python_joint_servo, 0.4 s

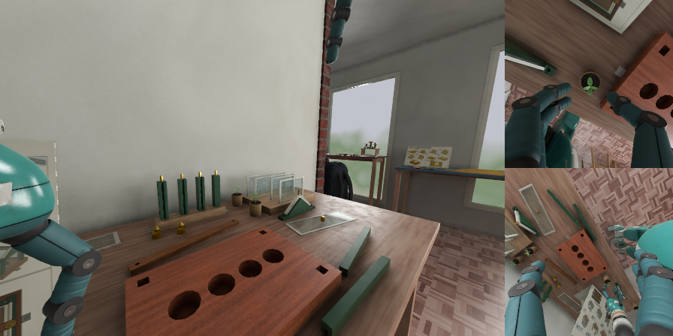R joints -24 142 63 92 135 -101 -124, 358 -255 401, 0 -1 -100, -97 25 0, 126, tips 0 -75 146, 12 74 147, -12 74 147. L joints 102 54 -88 126 -85 74 46, 332 92 105, 0 -1 -100, 71 -71 0, 51, tips 0 35 145, 12 -33 147, -12 -33 147. Torso joints 483. Base. Head -22 8. Camera 194 -34 248, 92 -37 -14, -37 -93 0
right.servo_j([-0.424, 2.472, 1.100, 1.611, 2.364, -1.760, -2.166])
right.gripper.move(0.126)
right.move_thumb(0.000, -0.075, 0.146)
right.move_index(0.012, 0.074, 0.147)
right.move_middle(-0.012, 0.074, 0.147)
left.servo_j([1.786, 0.947, -1.544, 2.194, -1.478, 1.290, 0.804])
left.gripper.move(0.051)
left.move_thumb(0.000, 0.035, 0.145)
left.move_index(0.012, -0.033, 0.147)
left.move_middle(-0.012, -0.033, 0.147)
torso.move(0.483)
base.move(0.000, 0.000, 0.000)
head.move(-0.382, 0.140)

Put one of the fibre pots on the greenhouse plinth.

left.servo_j([1.741, 0.921, -1.572, 2.174, -1.541, 1.266, 0.808])
left.gripper.move(0.059)
left.move_thumb(0.000, 0.039, 0.146)
left.move_index(0.012, -0.037, 0.147)
left.move_middle(-0.012, -0.037, 0.147)
